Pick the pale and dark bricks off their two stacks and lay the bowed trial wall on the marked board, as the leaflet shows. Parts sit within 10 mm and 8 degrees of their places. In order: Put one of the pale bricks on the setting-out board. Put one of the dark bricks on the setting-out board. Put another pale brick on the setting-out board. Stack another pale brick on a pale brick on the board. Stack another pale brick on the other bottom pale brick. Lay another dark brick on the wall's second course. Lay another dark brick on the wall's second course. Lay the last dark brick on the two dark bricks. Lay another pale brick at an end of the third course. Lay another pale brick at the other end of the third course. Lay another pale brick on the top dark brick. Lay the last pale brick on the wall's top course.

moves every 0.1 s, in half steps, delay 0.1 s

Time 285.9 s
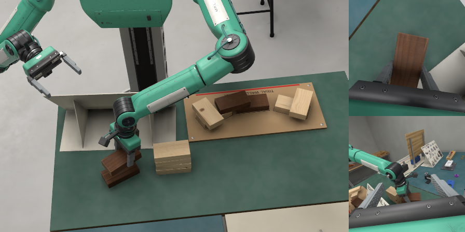C552 R403787504572515432431503428110e315841590 L443850479486598488434500575059e534767515

L562404493501466498500
L569408494501464498500
L576414498502464501500
L584416501500464500500
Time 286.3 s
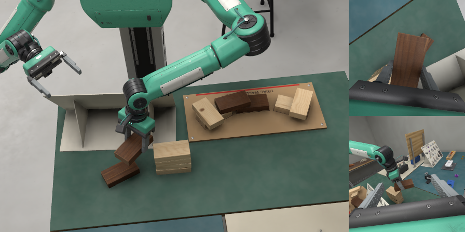C552 R403788504572515432431503428110e315841590 L457830478490598486417500555059e547755521

L586424505500466500500
L591428508500464500500e565462543
L595436513501464498500e566464549
L600442516501464498500e568474553
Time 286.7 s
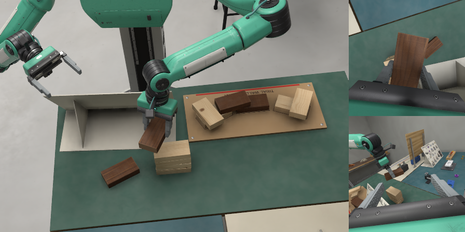C552 R403788504572515432431503428110e315841591 L478814480495598483404500529059e561747531

L601448522500464500500e570484557
L604456529502464501500e570490561
L606466532503464499500e569494566
L607476538501464498500
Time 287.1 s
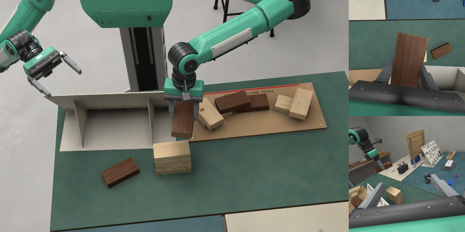C552 R404787504572515432431503428110e315841590 L497806485498599483400499506059e576744545

L608484544501462498500
L606494550501462498500
L602502552501464498500
L599512557501464498500
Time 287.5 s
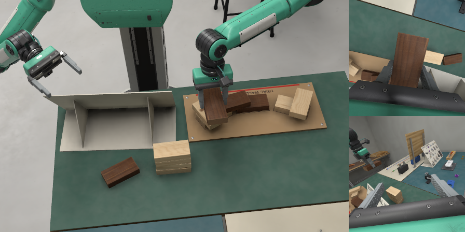C552 R404787504572515432431503428110e315841590 L519805495503599483402500478059e591749561

L597522560500462500500e555536587
L590530563500462500500
L585536567501462498500
L580544568501462498500
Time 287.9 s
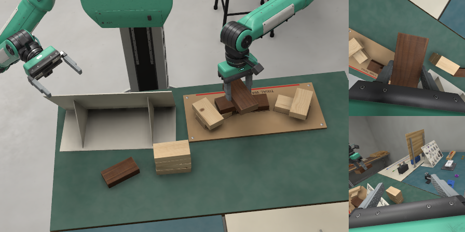C552 R404787504572515432431503428110e315841590 L541812509508598485414499449059e602758581

L574550566501462498500
L568556567503460499500
L563558568503460499500
L557562569501462498500
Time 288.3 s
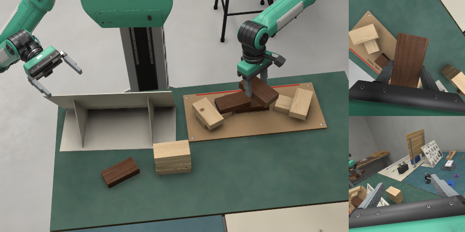C552 R404787504572515432431503428110e315841590 L554822522512599488430500429059e607770600

L553566569500462500500
L546570567500462500500
L542574567501460498500e497536573
L535576562501460498500
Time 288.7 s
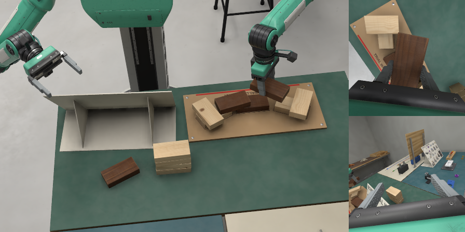C552 R404787504572515432431503428110e315841590 L564838536515599492453500412059e607779617

L529576558500462500500
L525574553500464500500
L517566543498468499500e496494524
L510548528501474498500e502482501
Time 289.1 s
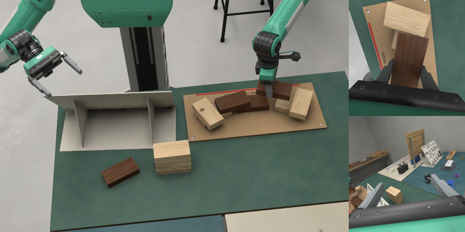C552 R404787504572515432431503428110e315841590 L569854546516599496477500403059e606781627

L504532515501482498500e505476489
L501516506500490500500
hold
hold
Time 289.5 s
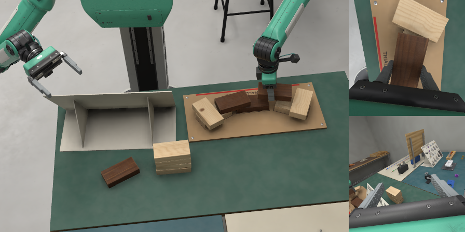C552 R404787504572515432431503428110e315841590 L570859548517599498486500401059e606778626

hold
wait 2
L497496501
L494496501
hold
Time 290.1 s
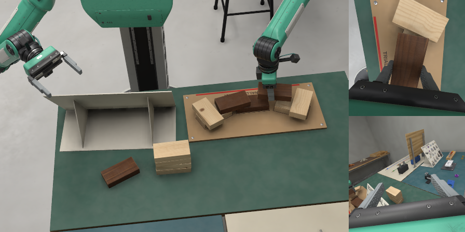C552 R404787504572515432431503428110e315841590 L570858548517599498486500401059e606778626

hold
hold
L499514504498500499500
L498528506
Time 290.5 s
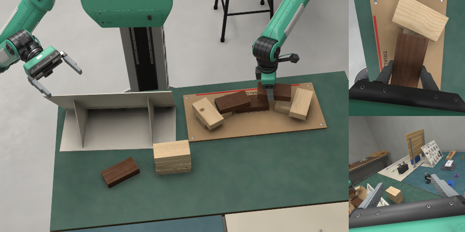C552 R404787504572515432431503428110e315841590 L569859548517599498486500401059e606778625

L498538506e504484476
L499538504e503484473
L501530503
L499518502498500499500
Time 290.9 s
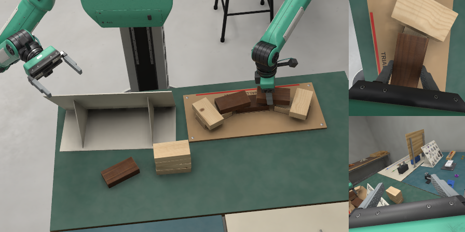C552 R404787504572515432431503428110e315841590 L569867549517598498486500401059e607775621

hold
L499502502500500500521
hold
hold
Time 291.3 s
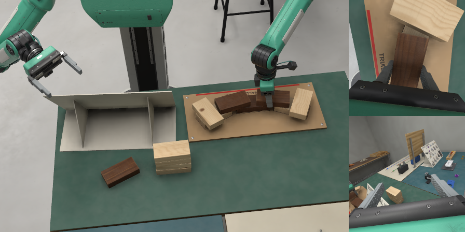C552 R404787504572515432431503428110e315841590 L569869549517598497486500401080e607775620

hold
hold
hold
L492482502500500500510
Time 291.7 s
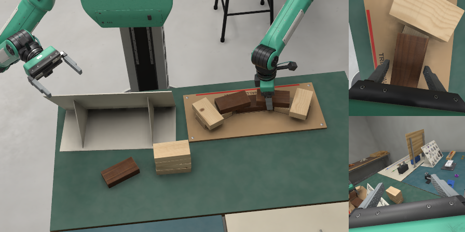C552 R404787504572515432431503428110e315841590 L569869549517598497486500401080e607775620

L481466499
L470450492498504499500
L462440482500510500500
L455434470500520500500
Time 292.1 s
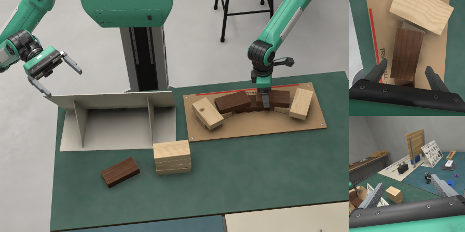C552 R404787504572515432431503428110e315841590 L563858546517598496481500402090e607775619

L450436464500528500500
L446442459502534501500
L445446456502538501500
L442450454500540500500
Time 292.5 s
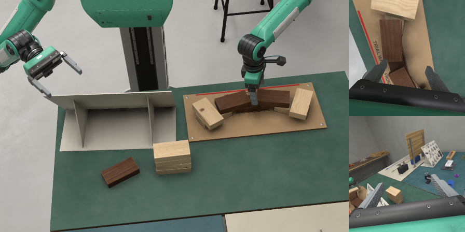C552 R404787504572515432431503428110e315841590 L553847538516599493460500408090e607774607

L437454453499538502500
L436456452501538503500
L434458451502540501500
L432462450500540500500
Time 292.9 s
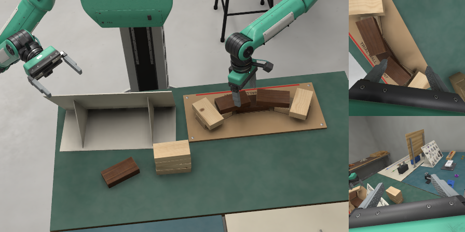C552 R404787504572515432431503428110e315841590 L540838527513599490435500424090e605771590

L430466450500538500500
L427468454500538500500
L425472454501538503500e465474416
Re501500498 L423474453501540503500
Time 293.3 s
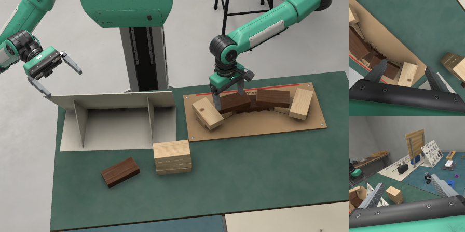C552 R404787504572515432431503428110e315842590 L525832517509599487417501445090e599766572

L421476452500540500500
L419480455500538500500
L418484457500538500500
L418486457502538501500
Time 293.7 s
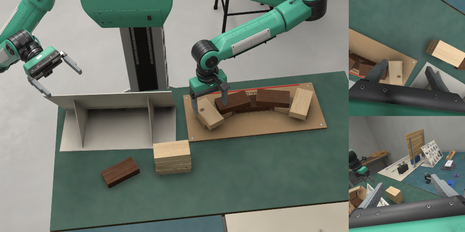C552 R404787504572515432431503428110e315841590 L506828505505599486403501475090e589761554

L415490458501540503500
L416494460499538502500
L413496461500540500500
L412502463500538500500
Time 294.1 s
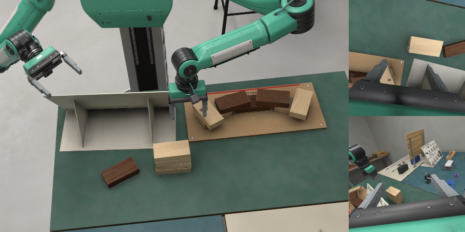C552 R404787504572515432431503428110e315841590 L488827496501599487400501503090e576760539

L411506464500538500500e423496439
L409512468500538500500
L412516470500538500500
L411524471499538502500
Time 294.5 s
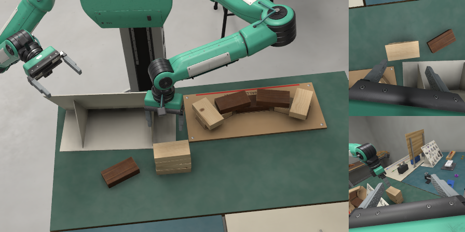C552 R403787504572515432431503428110e315841590 L471830489498599488404501528090e559761527

L414530474499538502500
L415538479500536500500
L417546480500536500500
L423558485500536500500
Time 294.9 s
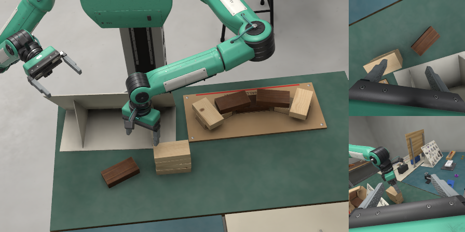C552 R403787504572515432431503428110e315841590 L451839483495599490417501556090e543766518

L433568489500538500500e427536475
L445578492500536500500e437540482
L455584496500536500500e446552488
L471582500500534500500
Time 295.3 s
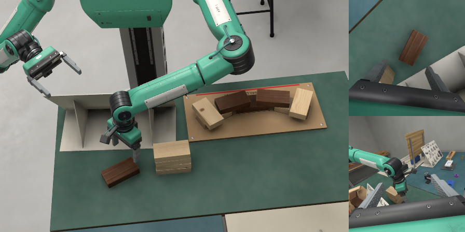C552 R403787504572515432431503428110e315842590 L439856481493600493435500576090e530775514

L486572500499532502500
L496556502499526502500
L502538501498518499500
L502516501498510499500
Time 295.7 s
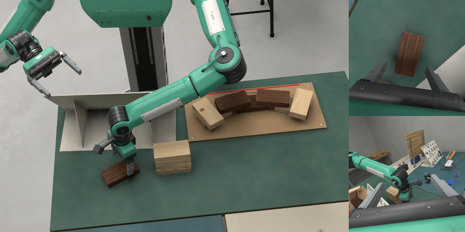C552 R403788504572515432431503428110e315841591 L438866481492600494448501585090e526783514

L502504501
hold
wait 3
L505498503
hold
